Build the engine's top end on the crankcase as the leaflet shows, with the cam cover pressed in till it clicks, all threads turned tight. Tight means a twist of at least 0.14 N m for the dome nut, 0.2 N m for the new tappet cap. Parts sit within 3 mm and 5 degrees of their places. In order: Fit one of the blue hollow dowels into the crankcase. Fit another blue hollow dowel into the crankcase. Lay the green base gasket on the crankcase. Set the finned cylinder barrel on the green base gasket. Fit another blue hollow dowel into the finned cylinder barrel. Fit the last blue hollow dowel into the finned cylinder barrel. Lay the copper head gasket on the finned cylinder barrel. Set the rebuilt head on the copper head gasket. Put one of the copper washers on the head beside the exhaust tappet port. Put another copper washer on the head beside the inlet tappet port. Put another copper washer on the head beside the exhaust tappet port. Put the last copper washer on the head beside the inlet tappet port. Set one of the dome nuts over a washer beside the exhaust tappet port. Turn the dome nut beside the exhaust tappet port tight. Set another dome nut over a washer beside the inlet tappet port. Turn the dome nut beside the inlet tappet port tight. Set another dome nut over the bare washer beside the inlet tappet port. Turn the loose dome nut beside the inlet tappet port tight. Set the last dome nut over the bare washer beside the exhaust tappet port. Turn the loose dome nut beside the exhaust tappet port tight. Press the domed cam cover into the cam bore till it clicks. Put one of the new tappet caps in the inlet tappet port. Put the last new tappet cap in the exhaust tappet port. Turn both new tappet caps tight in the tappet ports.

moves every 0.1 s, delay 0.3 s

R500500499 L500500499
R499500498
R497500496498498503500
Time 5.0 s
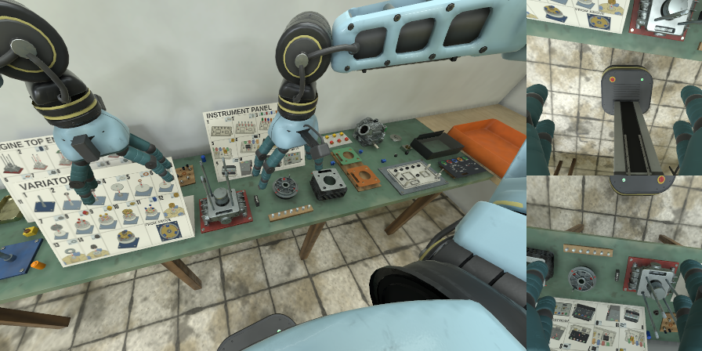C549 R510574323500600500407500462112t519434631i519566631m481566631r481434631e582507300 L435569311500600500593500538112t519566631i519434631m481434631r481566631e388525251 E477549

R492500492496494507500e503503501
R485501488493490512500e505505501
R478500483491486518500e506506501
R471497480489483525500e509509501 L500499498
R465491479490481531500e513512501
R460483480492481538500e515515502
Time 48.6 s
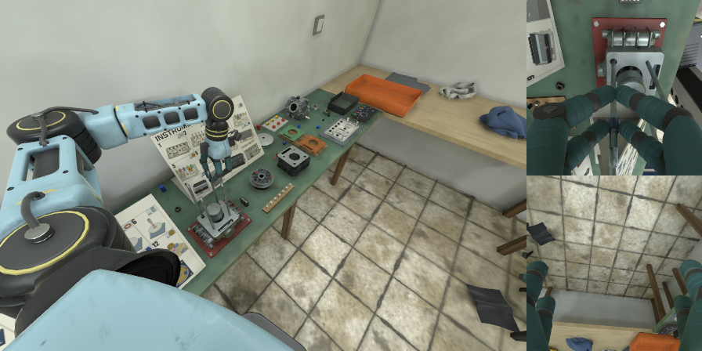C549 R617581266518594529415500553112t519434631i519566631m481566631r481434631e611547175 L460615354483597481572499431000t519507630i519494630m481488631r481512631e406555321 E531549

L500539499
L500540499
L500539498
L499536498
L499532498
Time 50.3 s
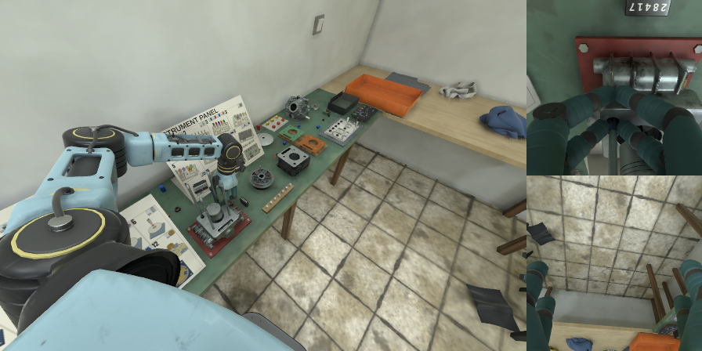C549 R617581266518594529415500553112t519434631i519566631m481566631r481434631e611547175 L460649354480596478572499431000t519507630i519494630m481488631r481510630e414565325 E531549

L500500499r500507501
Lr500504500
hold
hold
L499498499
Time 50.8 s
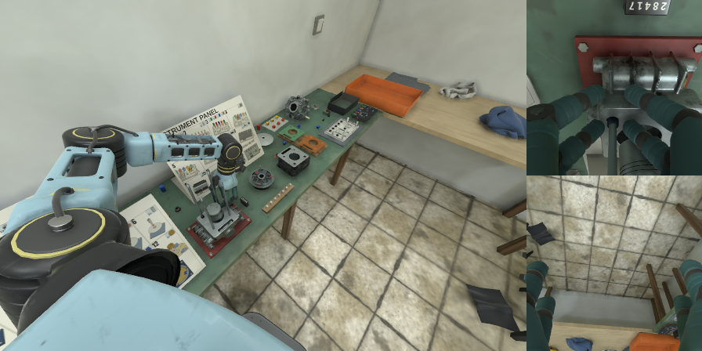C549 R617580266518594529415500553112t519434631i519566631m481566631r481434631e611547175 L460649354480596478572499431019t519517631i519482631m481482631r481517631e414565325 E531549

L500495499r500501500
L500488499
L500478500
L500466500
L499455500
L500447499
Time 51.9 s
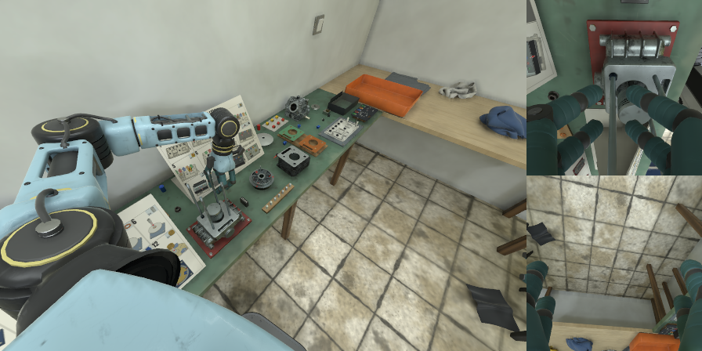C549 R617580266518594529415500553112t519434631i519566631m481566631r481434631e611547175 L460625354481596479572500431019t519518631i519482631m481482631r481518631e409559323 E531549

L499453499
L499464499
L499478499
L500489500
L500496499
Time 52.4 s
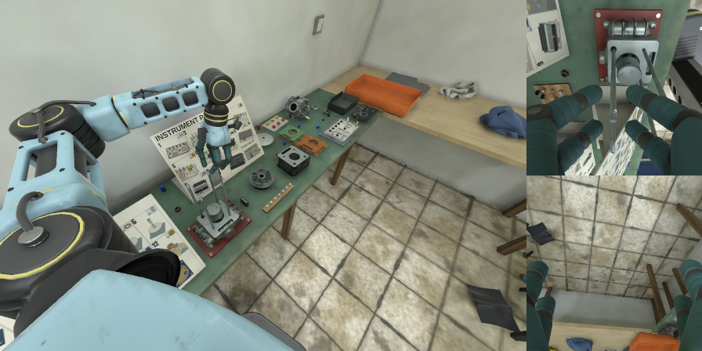C549 R617580266518594529415500553112t519434631i519566631m481566631r481434631e611547175 L460601354481596479572500431019t519518631i519482631m481482631r481518631e407553323 E531549

hold
hold
L500500500t500506500i500494500m500495500r500505500
L500500502501499500500t500518500i500482500m500483500r500517500
L500500503t500529500i500471500m500471500r500529500
L500500503501499500500t500536500i500463500m500463500r500537500
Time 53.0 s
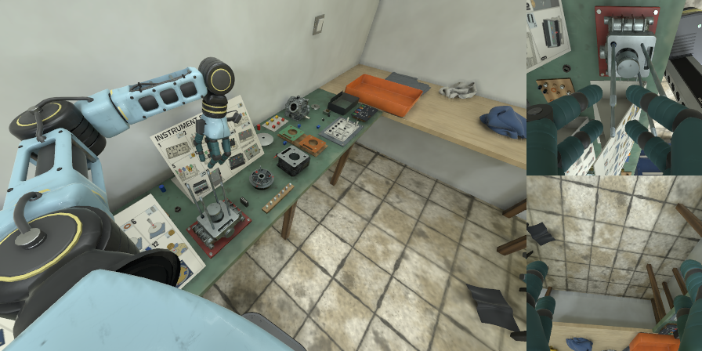C549 R617580266518594529415500553112t519434631i519566631m481566631r481434631e611547175 L460597354480596479572499431019t519518631i519482631m481482631r481518631e408552323 E531549

L501500504501498499500t500533500i500465500m500465500r500535500
L501501505502498499500t500522499i500476499
L501502506502497499500r500513499
L500504508503496500500
L500505509503496499500
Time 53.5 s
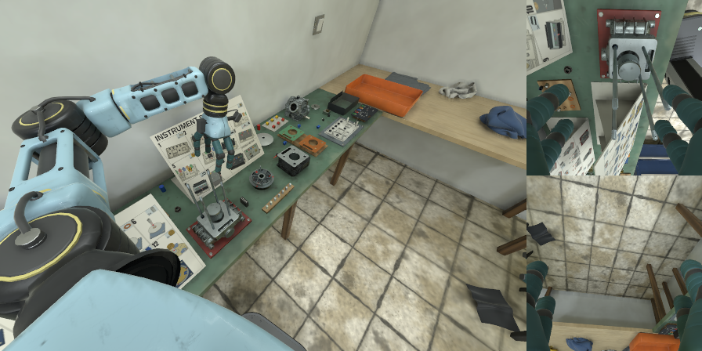C549 R617580266518594529415500553112t519434631i519566631m481566631r481434631e611547175 L461597356481596479573500432093t519556632i519447632m481447632r481553632e409552324 E531549

L501505510503496499500
L502506511503495499500
L501508513504494499500
L501510515504494498500
L501511516505493498500
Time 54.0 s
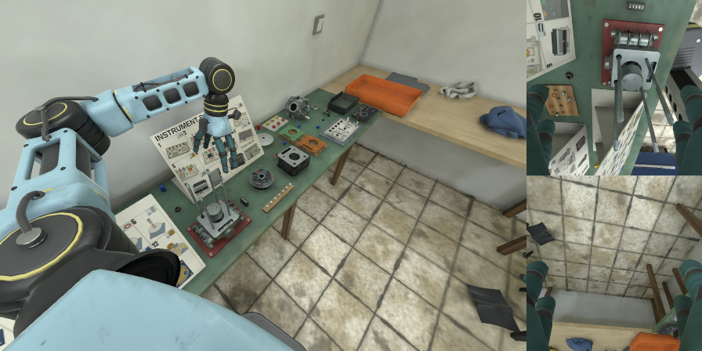C549 R617580266518594529415500553112t519434631i519566631m481566631r481434631e611547175 L461599360483597482577501436112t519566631i519435631m481434631r481566631e409553324 E531549

L501512517505493498500
L500512517505493498500
L501514517505493497500
L500515517505492497500
L500516518505492497500
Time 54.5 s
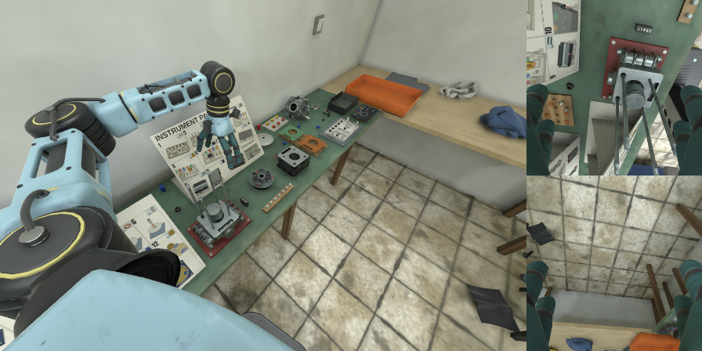C549 R617580266518594529415500553112t519434631i519566631m481566631r481434631e611547175 L462604367487598486583503445112t519566631i519434631m481434631r481566631e411554325 E531549

L499516518505492497500
L500516517505493497500
L500515516505493497500
L500514514505494498500
L499512513504494498500e503501501
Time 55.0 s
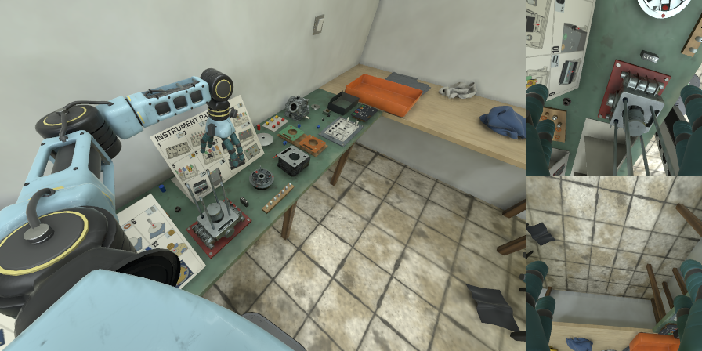C549 R617580266518594529415500553112t519434631i519566631m481566631r481434631e611547175 L463611376492599491589503455112t519566631i519434631m481434631r481566631e413556326 E531549

L499511512504494498500e503499502
L499510511504495498500
L500509509503496498500
L500507507502496498500
L500506506502497498500
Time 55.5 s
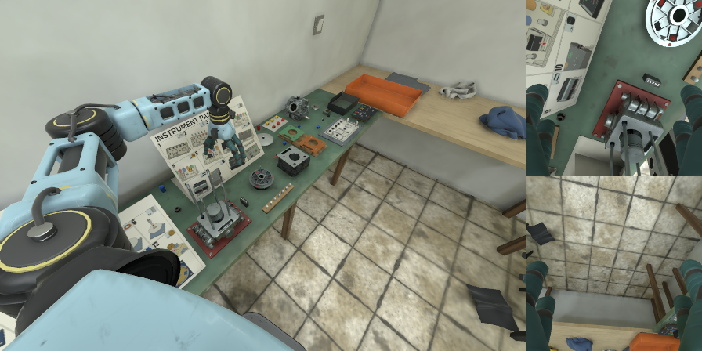C549 R617581266518594529415500553112t519434631i519566631m481566631r481434631e611548175 L463618383496600496593502464112t519566631i519434631m481434631r481566631e415557327 E531549

L500505505502497499500
L499504504
L499503503501498499500
L500502502
hold
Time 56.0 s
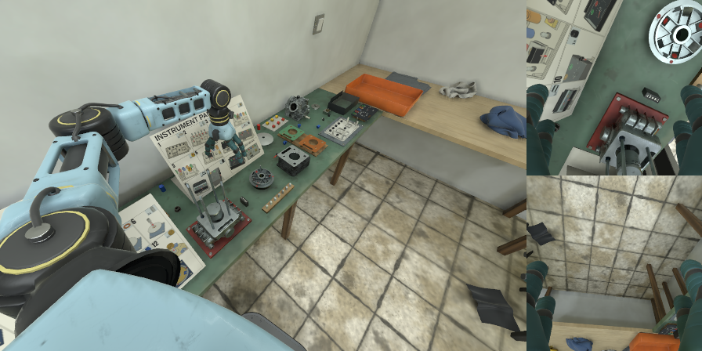C549 R617580266518594529415500553112t519434631i519566631m481566631r481434631e611547175 L463621387499600499596501470112t519566631i519434631m481434631r481566631e416557328 E531549

hold
L499499499
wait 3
B501500500
B506499500
B512497501
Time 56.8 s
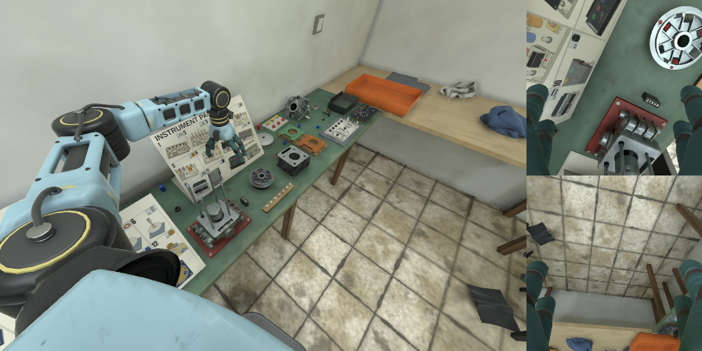C549 R617580266518594529415500553112t519434631i519566631m481566631r481434631e611547175 L463622388500600500596500472112t519566631i519434631m481434631r481566631e416558328 E531549

B519495501
B525493501
B531492501
B536490502
B541489502
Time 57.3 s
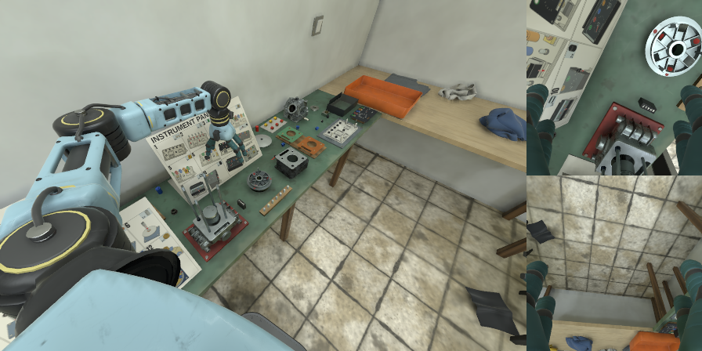C549 R617580266518594529415500553112t519434631i519566631m481566631r481434631e610547175 L463622388500600500596500472112t519566631i519434631m481434631r481566631e416558328 E531549

B546488502
B550487502
B553486503
B556486503
B558485503
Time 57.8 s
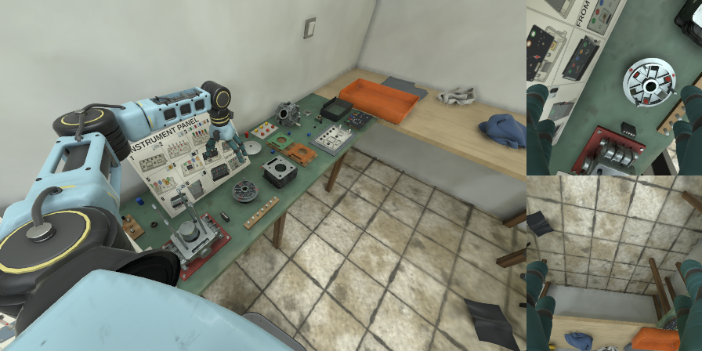C549 R617580266518594529415500553112t519434631i519566631m481566631r481434631e609547174 L463622388500600500596500472112t519566631i519434631m481434631r481566631e415558327 E531549

B559485502
B560484503
B560484503
B560484503
B558485502
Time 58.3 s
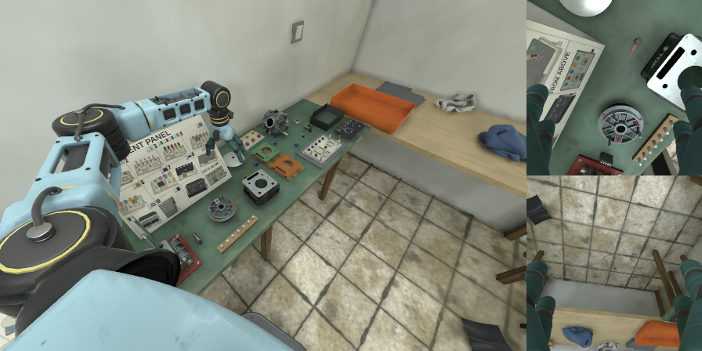C549 R617580266518594529415500553112t519434631i519566631m481566631r481434631e608547173 L463622388500600500596500472112t519566631i519434631m481434631r481566631e414558325 E531549

B556486502
B553487503
B549487503
B545488502
B541489502
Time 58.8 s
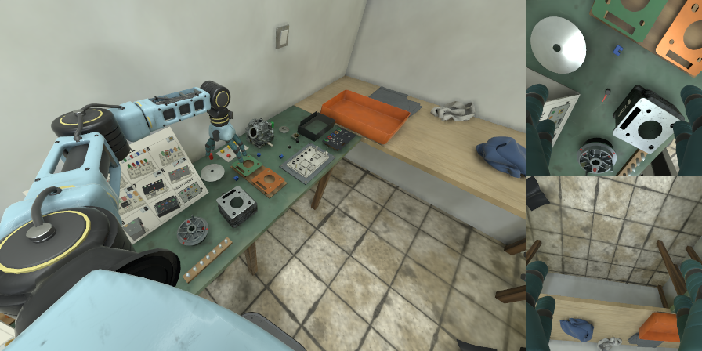C549 R617580265518594529415500553112t519434631i519566631m481566631r481434631e608547173 L463622388500600500596500472112t519566631i519434631m481434631r481566631e413557325 E531549

B536491502
B530492501
B524494501
B518495501
B512497501
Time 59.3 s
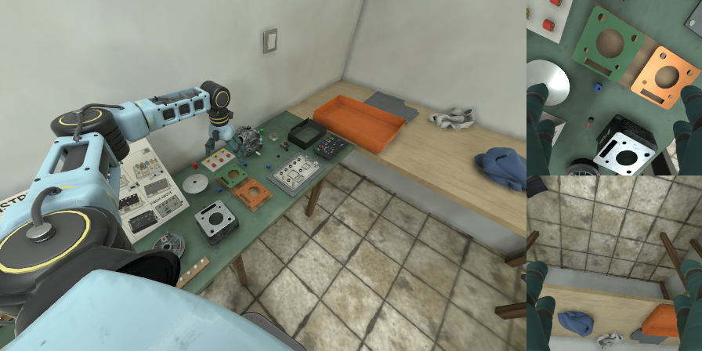C549 R617580265517594529415500553112t519434631i519566631m481566631r481434631e609547174 L462622387500600500596500472112t519566631i519434631m481434631r481566631e414557326 E531549

B506498500
hold
hold
hold
hold
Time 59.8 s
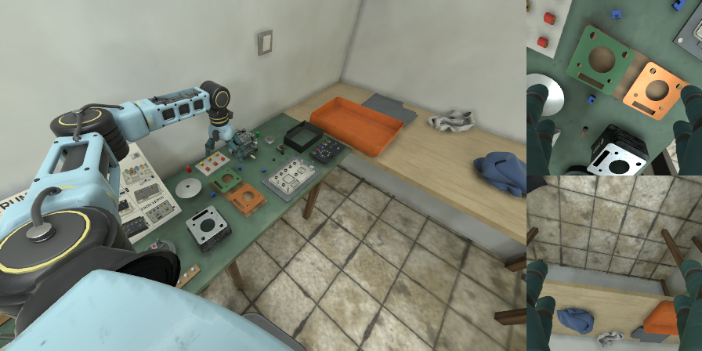C549 R617580265518594529415500553112t519434631i519566631m481566631r481434631e610548175 L463622387500600500596500472112t519566631i519434631m481434631r481566631e415557327 E531549

hold
L500501500500503500500
L499503499500507500500
L498506499500513500500
L497509500500519500500
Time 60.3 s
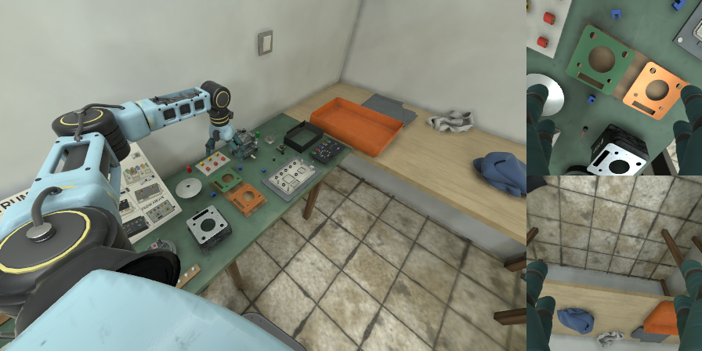C549 R617580266518594529415500553112t519434631i519566631m481566631r481434631e611547175 L463622388500600500596500471112t519566631i519434631m481434631r481566631e416558328 E531549

L496513501500526500500
L496516501500531500500
L496518501500536500500
L495519501501538500500
L495519501501539499500
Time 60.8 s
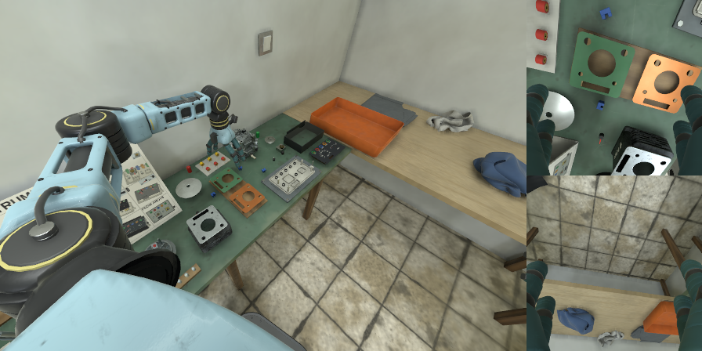C549 R617580266518594529415500553112t519434631i519566631m481566631r481434631e611547175 L462626388500600499585500447112t519566631i519434631m481434631r481566631e416559328 E531549

L495520501500540499500
L495520501500540500500
L495520501500540500500e505505501
L495520501501540500500e504503501
L495520501501540500500
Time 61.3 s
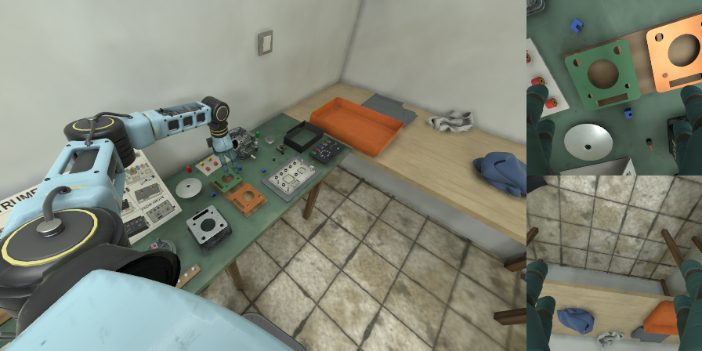C549 R617580266518594529415500553112t519434631i519566631m481566631r481434631e611547175 L460636389500600499534499406112t519566631i519434631m481434631r481566631e418562328 E531549

L495520502500539500500
L496519502500539500500
L496519502500538500500
L497518502501537500500
L497516502501532500500
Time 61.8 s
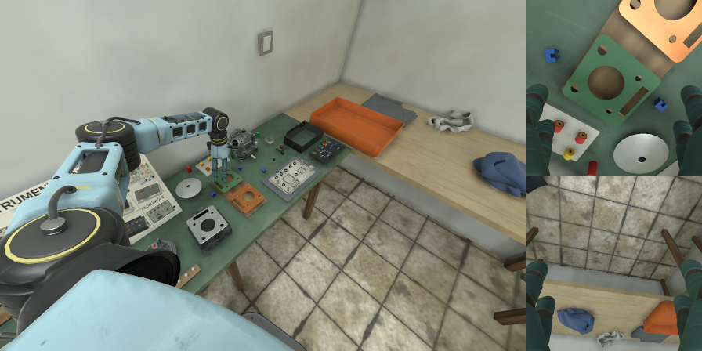C549 R617580266518594529415500553112t519434631i519566631m481566631r481434631e611547175 L458644390500600499479499402112t519566631i519434631m481434631r481566631e419564328 E531549

L498512502500526500500
L498509502500519500500
L499506501500513500500
hold
hold
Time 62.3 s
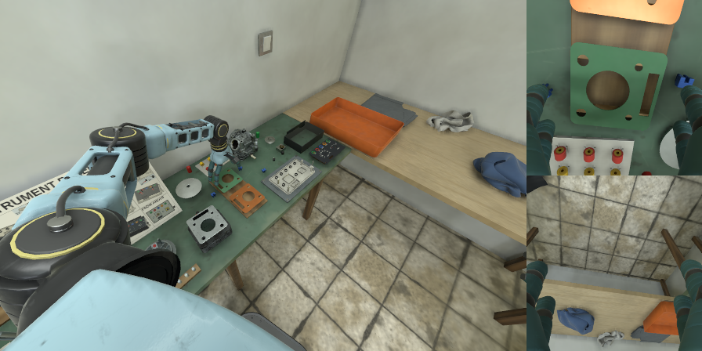C549 R617580266518594529415500553112t519434631i519566631m481566631r481434631e611547175 L457652392500600500435499424112t519566631i519434631m481434631r481566631e423568329 E531549

hold
L499499499
hold
L499500499
L499503499
L499508498
L499515498501501499500
L499521498
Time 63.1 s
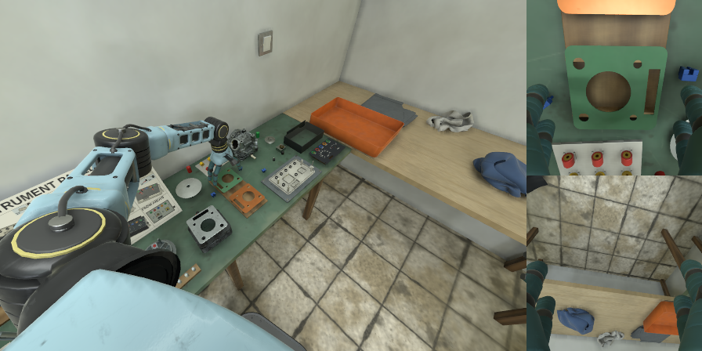C549 R617580266518594529415500553112t519434631i519566631m481566631r481434631e611547175 L457653392500600500429500430112t519566631i519434631m481434631r481566631e424569329 E531549

L499522498
L499519498
L499513499
L500508499
L500504499
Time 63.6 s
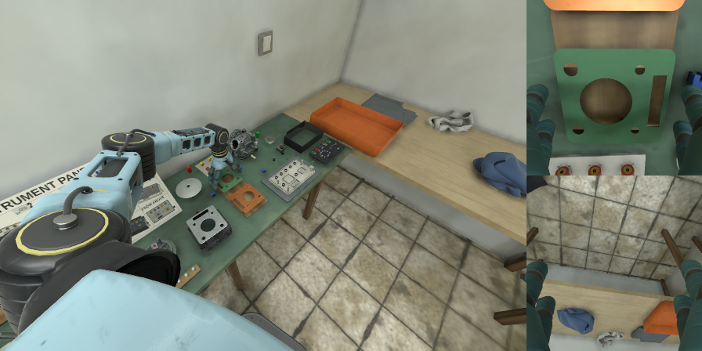C549 R617580266518594529415500553112t519434631i519566631m481566631r481434631e611547175 L456660392500600500428500431112t519566631i519434631m481434631r481566631e426572329 E531549

hold
hold
hold
Lt500495500i500505500m500505500r500495500
hold
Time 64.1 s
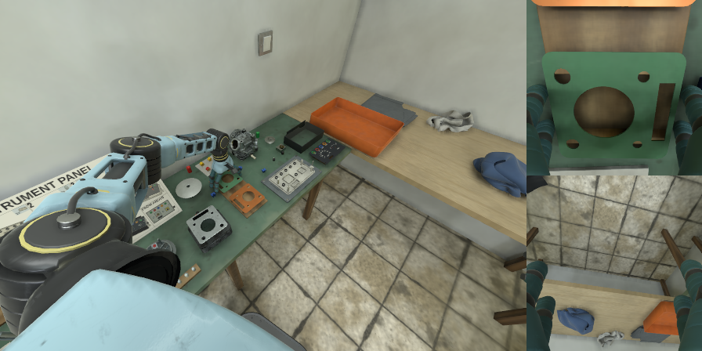C549 R617580266518594529415500553112t519434631i519566631m481566631r481434631e611547175 L456664392501600500428501431112t519566631i519434631m481434631r481566631e428574329 E531549

hold
Lt500501500i500501500m500500499r500500499
Lt500497501i500506502m500505502r500495502
Lt500493502i500511503m500511503r500489503
Lt500489503i500515504m500515504r500485504
hold
Lt500491502
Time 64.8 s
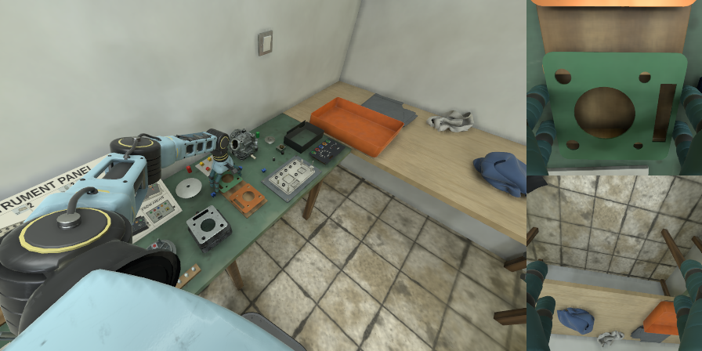C549 R617580266518594529415500553112t519434631i519566631m481566631r481434631e611547175 L456664392501600500428501431109t519563631i519438631m481437631r481563631e428574329 E531549

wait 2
L500498499
L500496499
L499491499500499500500
L497486498e493490501
L495479496500497500500
L493474494500496500500
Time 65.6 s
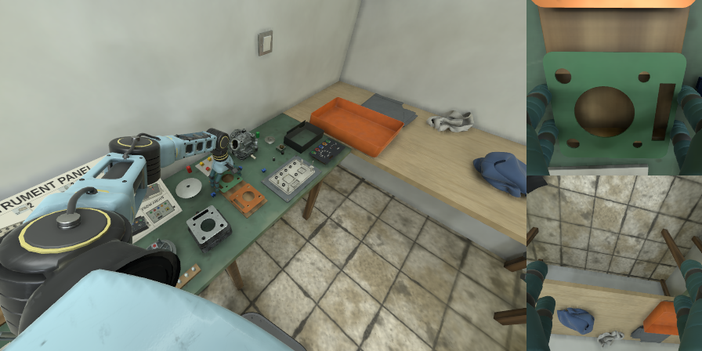C549 R617580266518594529415500553112t519434631i519566631m481566631r481434631e611547175 L456663391500600500428501431105t519561632i519439632m481439632r481561632e427574329 E531549

L490467491500495500500
L487462489500494500500
L482458486500492500500
L478456484500490500500
L475456481499488500500
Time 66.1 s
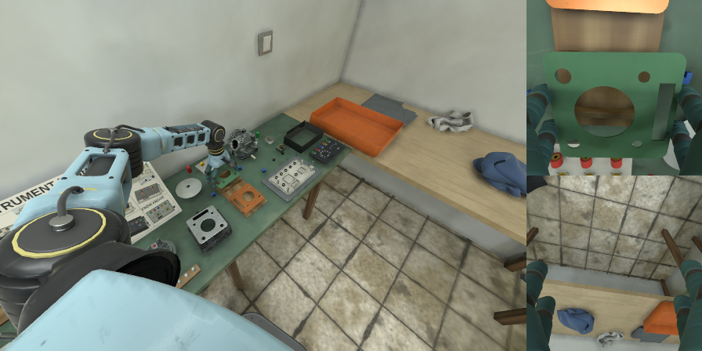C549 R617580266518594529415500553112t519434631i519566631m481566631r481434631e611547175 L454653389500600501432501427105t519561632i519439632m481439632r481561632e420568328 E531549

L473457478499487500500
L471459476499487500500
L469460475499486500500
L467461474499486500500
L466462473499485500500
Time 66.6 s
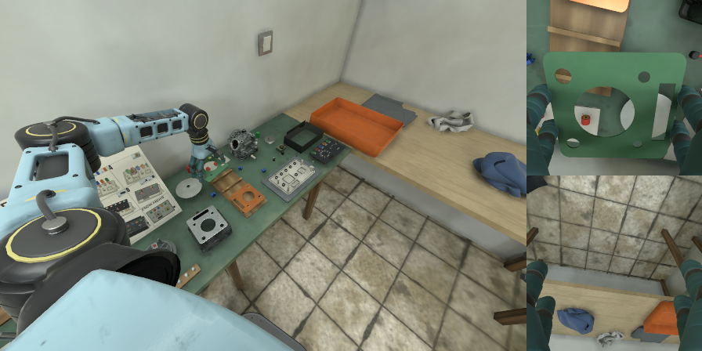C549 R617580266518594529415500553112t519434631i519566631m481566631r481434631e611547175 L444634382500600502445502417105t519561632i519439632m481439632r481561632e405559320 E531549

L465464472499485500500
L465465472499485500500
L465466472499485500500e480491465
L464466472499485500500
L463468471499484500500
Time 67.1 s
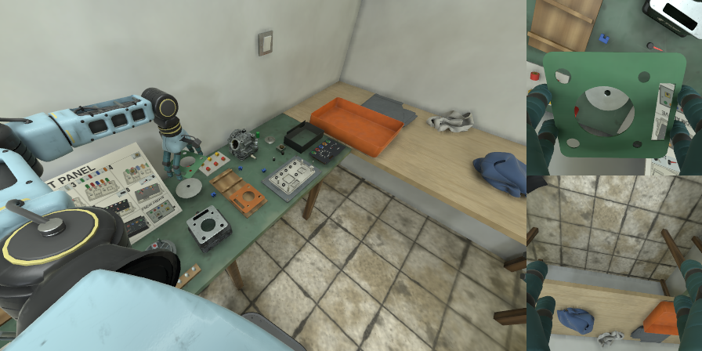C549 R617580266518594529415500553112t519434631i519566631m481566631r481434631e611547175 L429617371500600502465502406105t519561632i519439632m481439632r481561632e392551306 E531549

L461470471499484500500
L460471472499484500500
L458472474499483500500
L458473475499483500500
L458475476499484500500e496498471
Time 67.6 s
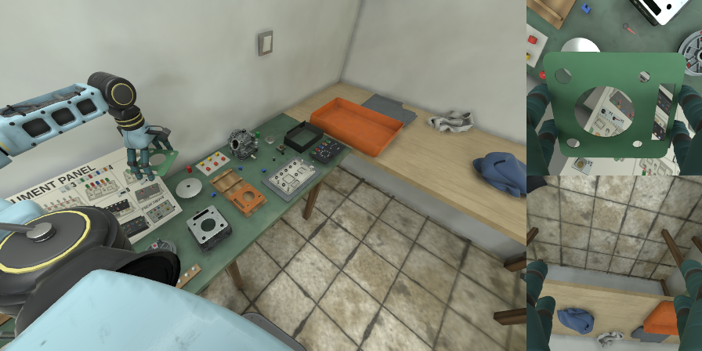C549 R617580266518594529415500553112t519434631i519566631m481566631r481434631e611547176 L411601357500600502490502401105t519561632i519439632m481439632r481561632e383546285 E531549

L461478478499485500500e497501474
L465482480499487500500e498501478
L471485484499489500500e499499483
L477488487499491500500e500497488
L483491490499493500500
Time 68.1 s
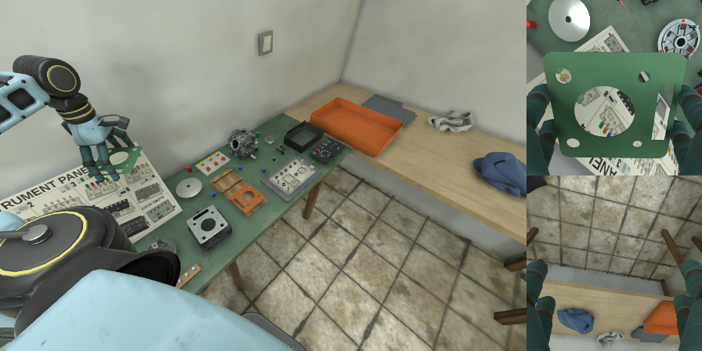C549 R617580266518594529415500553112t519434631i519566631m481566631r481434631e611547176 L395592349500600502512502401105t519561632i519439632m481439632r481561632e381545274 E531549

L489494493500495501500
L494497496
hold
hold
hold
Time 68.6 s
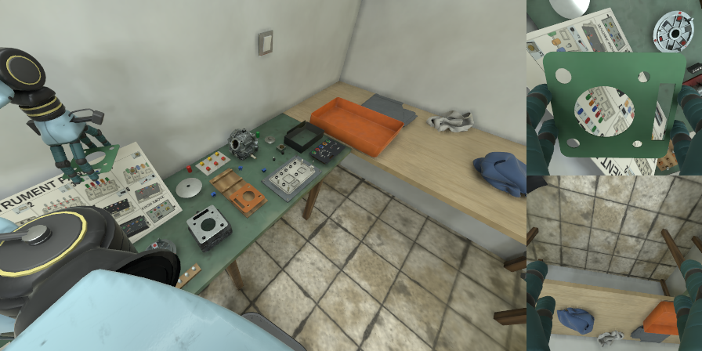C549 R617580266518594529415500553112t519434631i519566631m481566631r481434631e611547176 L386587344500600501524501403105t519561632i519439632m481439632r481561632e381544268 E531549

B500499501
B500495508
L500499499 B501488520
B502478535
L503497497500500500500 B503470548
B504463559
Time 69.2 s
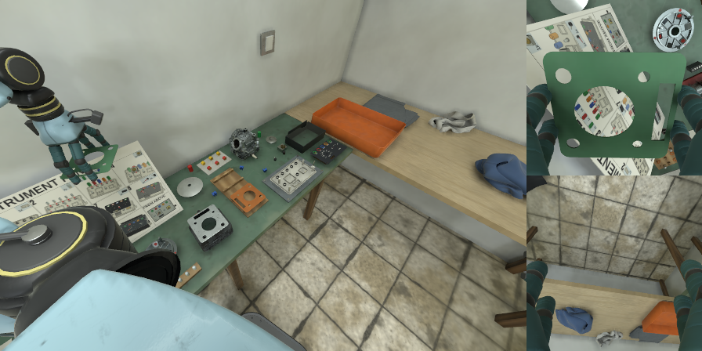C549 R617580266518594529415500553112t519434631i519566631m481566631r481434631e611547175 L386588344499600501524501403105t519561632i519439632m481439632r481561632e381544269 E531549

B505459566
B506456571
B506455573
B506455572
B505459567
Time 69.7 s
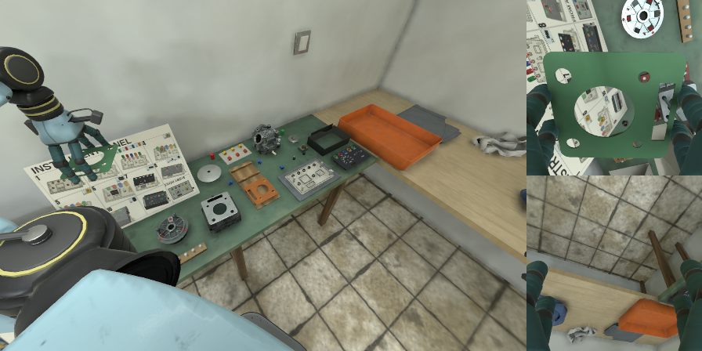C548 R617580266518594529415500553112t519434631i519566631m481566631r481434631e608547174 L386587344500600501524501403105t519561632i519439632m481439632r481561632e380544272 E531549

B504464558
B503470547
B502478535
B501488521
hold
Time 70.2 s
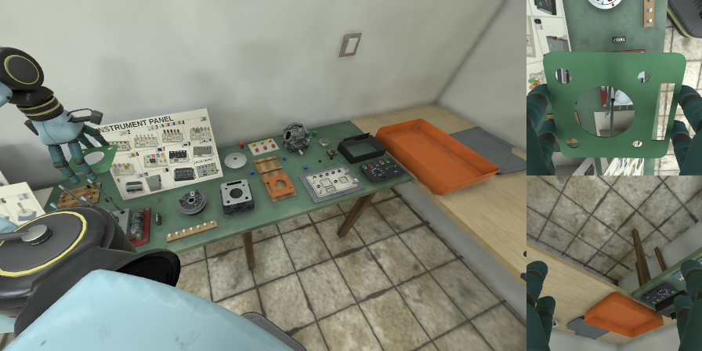C548 R617580266517594529415499553112t519434631i519566631m481566631r481434631e608547175 L386587344499600501524501403105t519561632i519439632m481439632r481561632e379544271 E531549

hold
hold
hold
hold
L501501498
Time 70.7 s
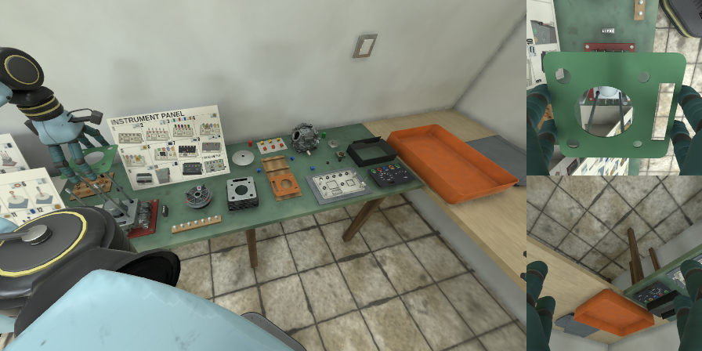C549 R617580266518594529415500553112t519434631i519566631m481566631r481434631e611546176 L386587344500600500524501403105t519561632i519439632m481439632r481561632e381544268 E531549

L500505499
L499509500
L499511500
L499512500
L499512499
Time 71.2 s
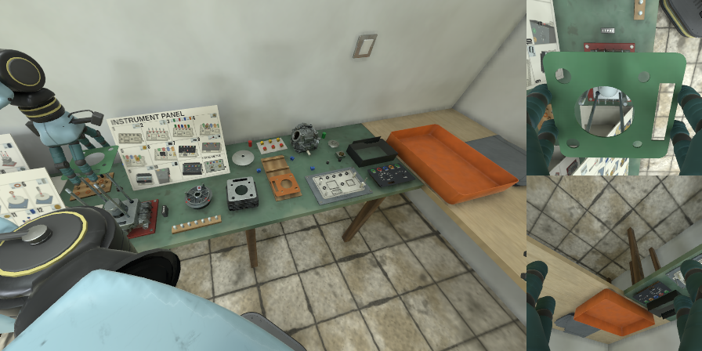C549 R617580266518594529415500553112t519434631i519566631m481566631r481434631e611547176 L386589344500600500524501403105t519561632i519439632m481439632r481561632e380544268 E531549

L499512499
L499512499
L499510500
L499508500
L500505499
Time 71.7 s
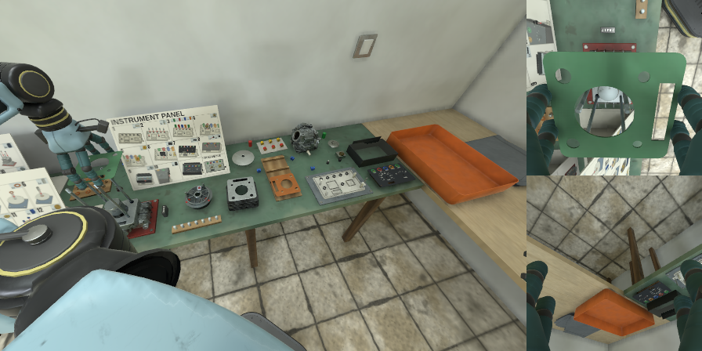C549 R617580266518594529415500553112t519434631i519566631m481566631r481434631e611547176 L385594344500600500524500403105t519561632i519439632m481439632r481561632e380544268 E531549

hold
hold
hold
L498499499
L495500499
